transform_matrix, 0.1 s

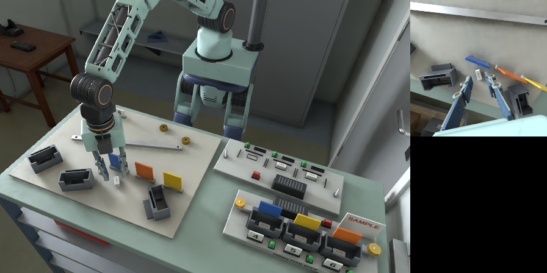R 632 -102 943, 0 0 -100, -56 83 0, 36. Base. Camera 1070 284 1616, -69 -20 -70, -32 95 5
matrix: -0.826 -0.563 -0.005 0.632 -0.563 0.826 -0.001 -0.102 0.004 0.002 -1.000 0.943; gripper: 0.036
base: 0.000 0.000 0.000

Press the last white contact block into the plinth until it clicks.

matrix: -0.825 -0.565 0.000 0.632 -0.565 0.825 -0.003 -0.101 0.001 -0.002 -1.000 0.934
